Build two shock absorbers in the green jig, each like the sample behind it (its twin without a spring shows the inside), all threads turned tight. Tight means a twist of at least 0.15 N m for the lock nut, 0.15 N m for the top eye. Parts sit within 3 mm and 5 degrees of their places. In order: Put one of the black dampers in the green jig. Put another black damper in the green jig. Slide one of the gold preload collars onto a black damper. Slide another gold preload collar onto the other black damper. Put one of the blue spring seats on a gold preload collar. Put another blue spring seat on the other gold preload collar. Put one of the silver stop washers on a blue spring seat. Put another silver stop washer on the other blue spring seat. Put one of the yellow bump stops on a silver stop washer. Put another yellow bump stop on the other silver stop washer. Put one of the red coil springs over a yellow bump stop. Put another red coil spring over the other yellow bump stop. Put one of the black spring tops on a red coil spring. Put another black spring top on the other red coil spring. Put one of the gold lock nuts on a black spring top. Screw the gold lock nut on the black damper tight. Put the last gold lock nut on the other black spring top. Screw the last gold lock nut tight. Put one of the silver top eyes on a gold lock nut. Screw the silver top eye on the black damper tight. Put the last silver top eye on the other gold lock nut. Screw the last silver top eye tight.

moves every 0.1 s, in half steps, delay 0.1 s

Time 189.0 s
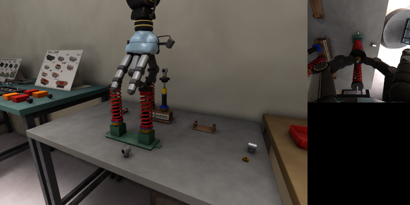C518 R493526387500600500460500408022t500476658i530622659m500521660r470623658e432381324

R500498500501404501500
R501500499500404500500
R500500500500404500500
R501500501499406501500
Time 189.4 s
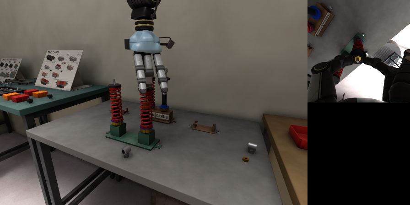C518 R493525387500600500532500405021t500476658i530624657m500521660r470624657e440379320

R501498501499408501500
R501500501501408501500
R500500500501408501500
R500500500500408500500
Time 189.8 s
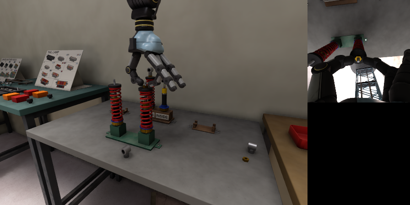C518 R493526387500600500586500449021t500476658i530624657m500521660r470624657e447377317

R500500500500408500500
R500500500501408501500
R501498501500408503500
R501498501500408500500
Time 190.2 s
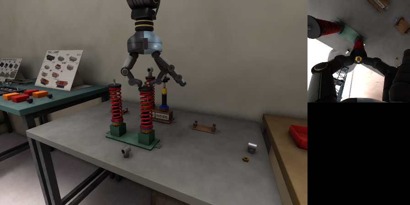C518 R493526387500600500599500516021t500476658i530624657m500521660r470624657e454376314

R499500501500408500500
R497500500500408500500
R500500500500408500500m500499500
R500500500500406500500t500504500m500496500
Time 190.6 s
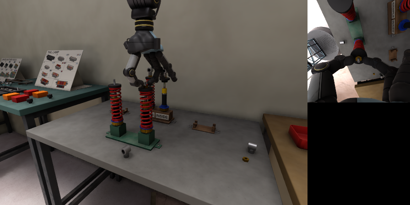C518 R493525388500600500565500576021t500476658i530624657m500521660r470624657e460376311

R500500500499406501500t500505500m500495500
R500500500499408501500t500505500m500495500
R500500500501408501500t500504500m500495500
R499498499501418501500t500503500m500495500
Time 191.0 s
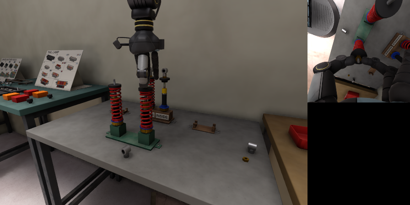C518 R493526388500600500500500600013t500480658i530624657m500517660r470624657e466377309

R500500500500450500500t500499499m500498499
R500502503500492500500t500501498i500497503m500495497r500497503
R500502503500542500500i500494505m500496497r500495504
R501500501500578500500t500504499m500495498r500494505
